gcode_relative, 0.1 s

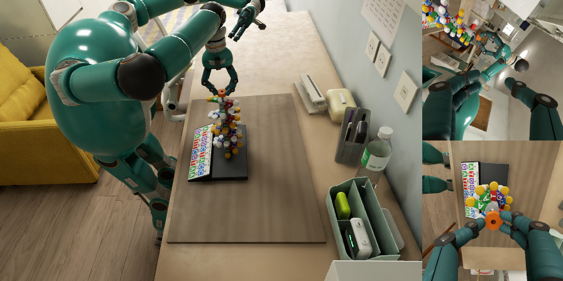R 421 -124 1065, 1 1 -100, 100 9 1, 21, tips 0 -20 145, 12 19 146, -12 18 146. L 478 132 1146, -35 -94 0, 47 -17 87, 40, tips 0 29 145, 12 -28 147, -12 -28 146. Base. Camera 498 -885 1588, -13 71 -69, 99 6 -13

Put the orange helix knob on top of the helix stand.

T1 G91 G1 X-0.6 Y1.6 Z-1.0 A0.2 B-0.2 C0.1 S6.1
T1 M100 (index) 0.0 -1.2 -0.6
T2 G91 G1 X0.0 Y0.0 Z0.0 A0.0 B0.0 C0.0 S39.9
